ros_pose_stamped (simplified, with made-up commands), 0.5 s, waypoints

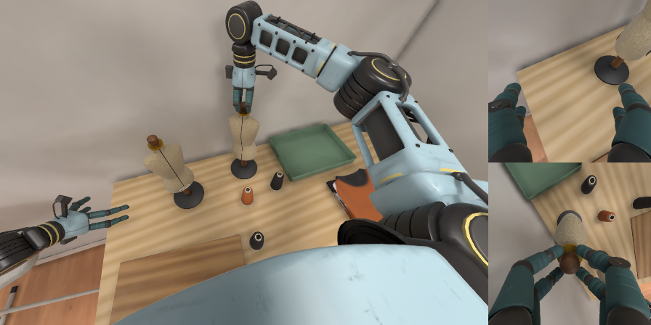R 572 -174 387, 0 0 -100, -89 45 0, 16, tips 18 -16 131, 19 16 131, -19 16 131, -19 -16 131. L 451 361 187, 61 -36 -71, -50 -86 0, 112, tips 19 73 127, 19 -73 127, -19 -73 127, -19 73 127. Base. Head -19 55. Camera 122 -22 729, 54 -18 -82, -32 -95 0
right_pose: {position: {x: 0.5722, y: -0.1743, z: 0.3869}, orientation: {x: -0.525, y: 0.851, z: 0.001, w: 0.002}}
right_gripper: {position: 0.0161}
right_thumb: {thumb_x: 0.0183, thumb_y: -0.0159, thumb_z: 0.1313}
right_index: {index_x: 0.0186, index_y: 0.0164, index_z: 0.1310}
right_middle: {middle_x: -0.0186, middle_y: 0.0162, middle_z: 0.1309}
right_ring: {ring_x: -0.0186, ring_y: -0.0163, ring_z: 0.1312}
left_pose: {position: {x: 0.4508, y: 0.3608, z: 0.1871}, orientation: {x: 0.892, y: -0.241, z: 0.370, w: 0.101}}
left_gripper: {position: 0.1117}
left_thumb: {thumb_x: 0.0191, thumb_y: 0.0734, thumb_z: 0.1272}
left_index: {index_x: 0.0186, index_y: -0.0733, index_z: 0.1273}
left_middle: {middle_x: -0.0186, middle_y: -0.0728, middle_z: 0.1269}
left_ring: {ring_x: -0.0186, ring_y: 0.0728, ring_z: 0.1270}
base: {forward: 0.0000, left: 0.0000, turn_left: 0.000}
head: {pan: -0.326, tilt: 0.959}

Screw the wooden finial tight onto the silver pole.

right_pose: {position: {x: 0.5722, y: -0.1746, z: 0.3869}, orientation: {x: -0.832, y: 0.555, z: 0.003, w: -0.001}}
right_thumb: {thumb_x: 0.0183, thumb_y: -0.0158, thumb_z: 0.1313}
right_index: {index_x: 0.0186, index_y: 0.0170, index_z: 0.1310}
right_middle: {middle_x: -0.0186, middle_y: 0.0161, middle_z: 0.1308}
right_ring: {ring_x: -0.0186, ring_y: -0.0168, ring_z: 0.1311}
left_pose: {position: {x: 0.4507, y: 0.3608, z: 0.1871}, orientation: {x: 0.892, y: -0.241, z: 0.370, w: 0.101}}
left_thumb: {thumb_x: 0.0192, thumb_y: 0.0738, thumb_z: 0.1265}
left_index: {index_x: 0.0186, index_y: -0.0733, index_z: 0.1274}
left_middle: {middle_x: -0.0186, middle_y: -0.0728, middle_z: 0.1268}
left_ring: {ring_x: -0.0186, ring_y: 0.0736, ring_z: 0.1264}
base: {forward: 0.0000, left: -0.0001, turn_left: 0.000}
